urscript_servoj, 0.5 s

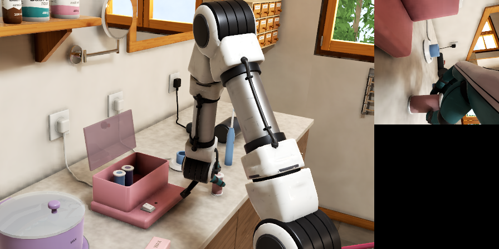R joints 71 30 -12 137 44 -53 -57, 206 -631 49, -71 -25 -65, 14 -97 22, 25, tips 15 23 124, 24 64 126, 6 63 125, -10 41 65. Camera 680 479 624, -30 -90 -32, -95 29 6
servoj([1.2310, 0.5277, -0.2127, 2.3905, 0.7716, -0.9291, -0.9925])
rq_move(189)
set_thumb([0.015, 0.023, 0.124])
set_index([0.024, 0.064, 0.126])
set_middle([0.006, 0.063, 0.125])
set_ring([-0.010, 0.041, 0.065])

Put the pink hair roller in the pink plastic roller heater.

servoj([1.1459, 0.3785, -0.2511, 2.3641, 0.9265, -0.8289, -1.1892])
rq_move(231)
set_thumb([0.016, 0.033, 0.122])
set_index([0.023, 0.059, 0.124])
set_middle([0.006, 0.058, 0.123])
set_ring([-0.010, 0.041, 0.059])
